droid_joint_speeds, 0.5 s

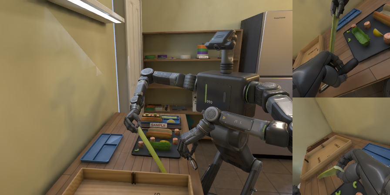R joints 108 70 -130 113 13 3 143, 479 -191 1000, 7 87 -49, 100 -8 -1, 7, tips 15 33 124, 24 55 125, 7 55 126, -10 43 56, -22 42 51. L joints 78 43 -90 132 47 -65 57, 358 43 927, -1 -3 -100, -76 64 -1, 19, tips 17 -29 124, 21 -65 126, 4 -63 125, -12 -61 122, -24 -49 104. Torso joints 308. Base. Camera 967 535 1404, -58 -77 -26, -79 61 -2

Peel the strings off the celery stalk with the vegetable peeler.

[0.01, 0.00, -0.01, 0.00, 0.00, 0.00, 0.00, 1.00, 0.001, -0.003, 0.001, 0.000, 0.000, 0.000, 0.000, 0.000, 0.000, 0.000, 0.000, 0.000, 0.000, 0.000, 0.000, 0.10, -0.05, 0.01, -0.20, 0.32, 0.58, -0.58, 0.95, 0.000, 0.000, 0.000, 0.000, 0.000, 0.000, 0.000, 0.000, 0.000, 0.000, 0.000, 0.000, 0.000, 0.000, 0.000, -0.001, 0.000, 0.000, 0.000]
